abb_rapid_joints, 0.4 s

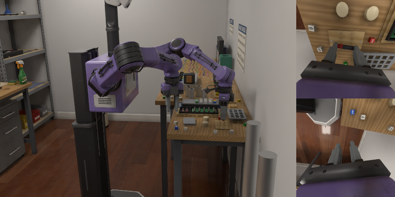R joints 133 44 60 131 89 88 -63, 356 -126 141, 0 0 -100, 92 38 0, 28. L joints 111 4 48 63 -28 -80 59, 598 47 56, 0 0 -100, 12 99 0, 47. Torso joints 674. Base. Camera 524 -1441 589, -20 94 -29, 98 20 -3
T_ROB_R: MoveAbsJ [133.0,44.4,60.1,130.7,89.0,87.9,-63.3], vmax, fine, tool0;
T_ROB_R: g_MoveTo 27.9;
T_ROB_L: MoveAbsJ [110.8,4.3,48.1,63.1,-27.9,-79.9,58.9], vmax, fine, tool0;
T_ROB_L: g_MoveTo 47.5;
Set_torso [674.2];
Set_base [0.0,0.0,0.0];

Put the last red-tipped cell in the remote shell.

T_ROB_R: MoveAbsJ [133.0,44.4,60.1,130.7,88.9,87.9,-63.3], vmax, fine, tool0;
T_ROB_L: MoveAbsJ [115.5,23.8,55.2,90.4,-41.9,-80.3,19.8], vmax, fine, tool0;
T_ROB_L: g_MoveTo 37.7;
